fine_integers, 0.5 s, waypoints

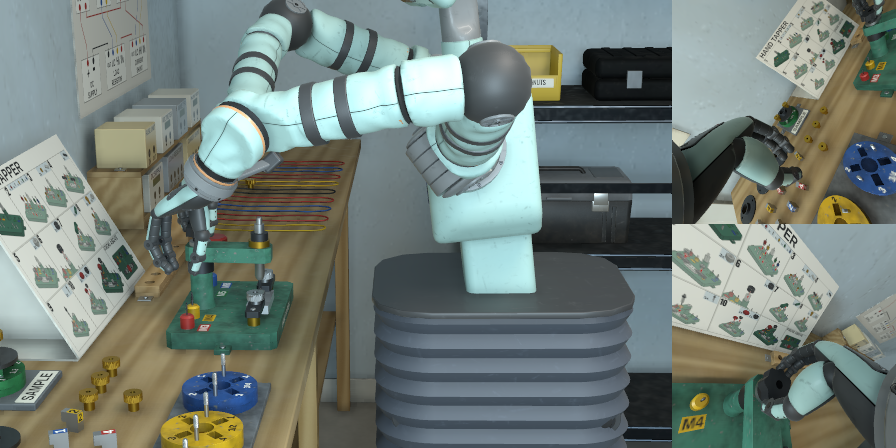R 458 51 159, 0 0 -100, 77 -64 0, 37, tips 13 14 104, 20 63 105, 5 64 105. L 403 454 218, 0 0 -100, -94 34 0, 19, tips 13 -24 105, 20 -55 105, 5 -55 105. Base. Camera 127 1760 617, 6 -96 -26, -100 -6 -1
45752,5147,15860,-28432,-13325,1,3719,1288,1373,10426,2028,6340,10517,520,6365,10509,40313,45399,21810,18014,-25727,13,1870,1254,-2388,10459,2012,-5540,10525,526,-5494,10504,0,0,0

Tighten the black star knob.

45742,5106,15893,-23941,-20458,53,4051,1282,1138,10447,2010,6547,10516,513,6514,10519,40270,45493,21787,18084,-25669,-12,1870,1239,-2311,10440,1961,-5464,10502,523,-5468,10463,2,58,2
